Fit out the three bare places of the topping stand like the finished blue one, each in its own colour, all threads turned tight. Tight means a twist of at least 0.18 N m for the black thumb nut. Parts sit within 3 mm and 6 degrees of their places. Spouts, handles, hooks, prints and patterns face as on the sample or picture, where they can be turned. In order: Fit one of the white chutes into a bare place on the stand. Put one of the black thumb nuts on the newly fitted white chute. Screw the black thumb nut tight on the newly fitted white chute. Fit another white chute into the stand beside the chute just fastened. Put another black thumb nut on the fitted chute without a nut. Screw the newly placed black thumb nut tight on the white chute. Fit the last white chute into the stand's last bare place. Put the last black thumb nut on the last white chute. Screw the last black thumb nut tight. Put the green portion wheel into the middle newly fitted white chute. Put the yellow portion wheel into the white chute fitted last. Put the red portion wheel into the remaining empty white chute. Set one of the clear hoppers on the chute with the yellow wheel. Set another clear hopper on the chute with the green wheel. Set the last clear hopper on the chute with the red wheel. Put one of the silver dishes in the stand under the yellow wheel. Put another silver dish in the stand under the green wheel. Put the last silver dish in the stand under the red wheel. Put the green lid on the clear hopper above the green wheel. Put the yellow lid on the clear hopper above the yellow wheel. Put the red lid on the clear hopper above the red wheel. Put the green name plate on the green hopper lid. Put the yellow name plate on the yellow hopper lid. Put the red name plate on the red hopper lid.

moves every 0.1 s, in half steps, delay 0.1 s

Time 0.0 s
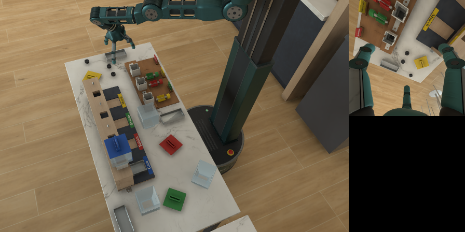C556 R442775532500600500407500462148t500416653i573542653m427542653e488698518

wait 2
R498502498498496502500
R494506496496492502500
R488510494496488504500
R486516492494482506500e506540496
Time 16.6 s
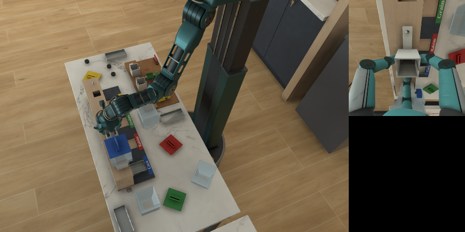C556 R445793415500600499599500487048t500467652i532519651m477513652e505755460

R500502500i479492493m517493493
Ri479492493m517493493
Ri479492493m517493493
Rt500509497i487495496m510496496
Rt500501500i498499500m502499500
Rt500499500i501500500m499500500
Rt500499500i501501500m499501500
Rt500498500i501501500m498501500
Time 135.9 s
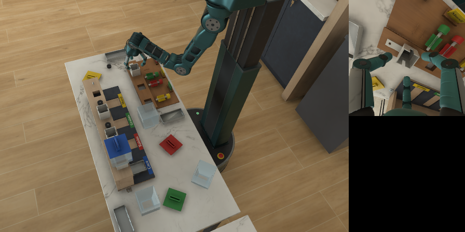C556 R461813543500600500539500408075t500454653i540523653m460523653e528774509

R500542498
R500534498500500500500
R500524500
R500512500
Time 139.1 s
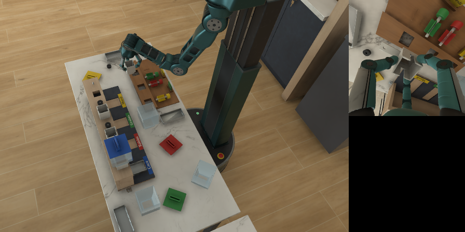C556 R451802528500600501539501408051t500470652i530517652m469518652e520771506

R441456415i478490492m522490492
R441456415498500498500i478490492m522490492
R441456415i478490492m522490492
R441456415i478491492m522490492
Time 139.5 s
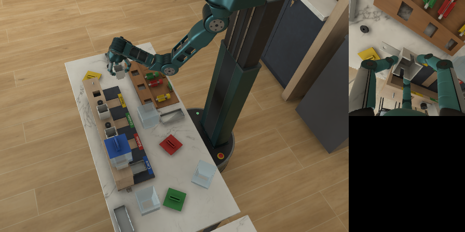C556 R440793513501600500539500408051t500470652i530517652m469518652e506763499

R443458415i478491492m522490492
R443458415i478491492m522491492
R443460417i478491492m522491492
R445462421i477491492m522491492
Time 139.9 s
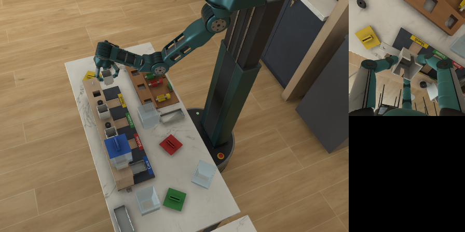C556 R426784492501600500539500408051t500470652i530517652m469518652e494752490

R451472430t500512496i477491492m522491492
R459486442498498502500i477491492m522491492
R472504460i477491492m522491492
R482518476i477492492m523491492
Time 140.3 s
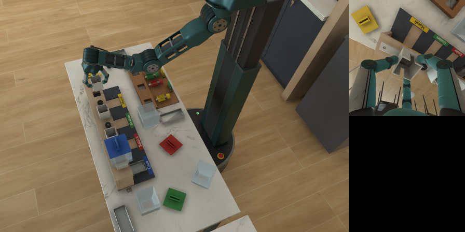C556 R419782482501600499540499408051t500470652i530517652m469518652e486742483

R492522488500500500500i477492492m523491492
R496518496i477492492m523491492
R500510500i477492492m523492492
Ri477492492m523492492
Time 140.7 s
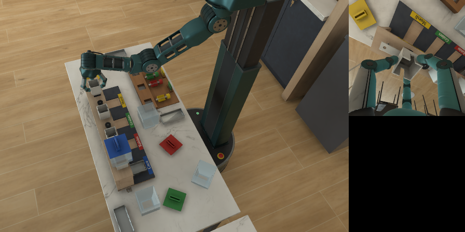C556 R417786480501600500540499408051t500470652i530517652m469518652e486741482

Ri477492492m523492492
Ri477492492m523492492
Ri477492492m523492492
R500504502i477492491m523492492
R500508502i476492491m523492492
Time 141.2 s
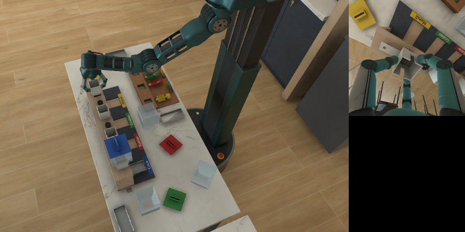C556 R417786481501600499540499408051t500470652i530517652m469518652e486742482

R500508502i476492491m523492491
Ri476492491m523492491
Ri476492491m524492491
R502500500i476493491m523492492
Ri476493491m523492492
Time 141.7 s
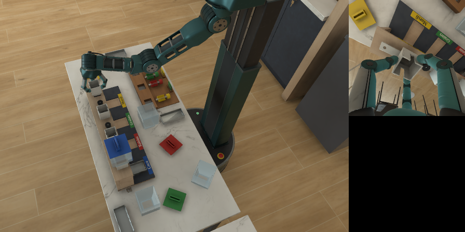C556 R418787481501600499540499408050t500470652i530517652m469518652e486742482

Ri476493491m523492492
Rt500511496i476493491m523492492
Ri476493491m523492492
R500502498i476493491m523492492
R500506498i476493491m523493492
R500510498i476493491m523493492
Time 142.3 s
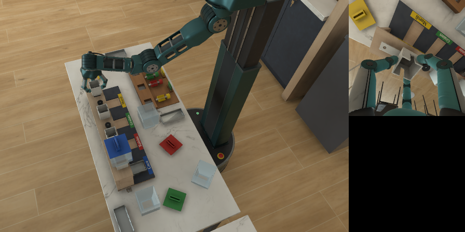C556 R418787480501600499540499408051t500469652i530517652m469518652e487742482

R502516500i476493491m523493492
R502520500i476493491m523493492
R500520502i476493491m523493492
R500518502i476493491m523493492
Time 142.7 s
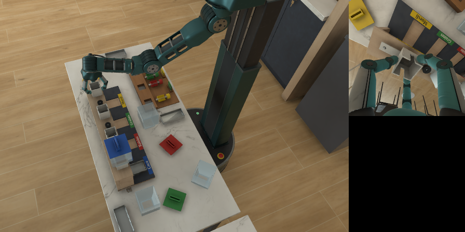C556 R418791480501600499540499408051t500469652i530517652m469518652e487743482

Ri475493491m523493492
Ri475493491m523493492
R500500500i476493491m523493492
Ri476493491m523493492
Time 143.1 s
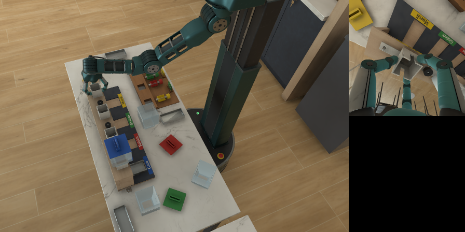C556 R418793481501600499540499408051t500469652i530517652m469518652e487743483

Ri476493491m523493492
Rt500508498i482493494m517494495
Rt500503499i493498498m506498498
Rt500499500i501500500m499500500
Rt500499500
Rt500498500i501501500m499501500
Rt500498500i502501500m499501500
Rt500492500i505503500m495503500
Rt500490500i508504500m491505500
Rt500491500i505503500m493504500
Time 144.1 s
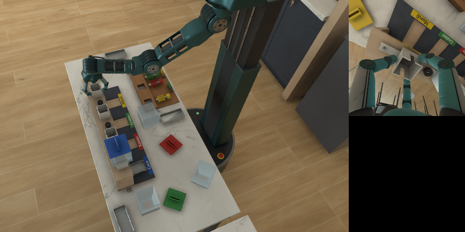C556 R418793481501600499540499408062t500463652i534520653m465520652e487743483

Rm498501500
hold
hold
R500482500
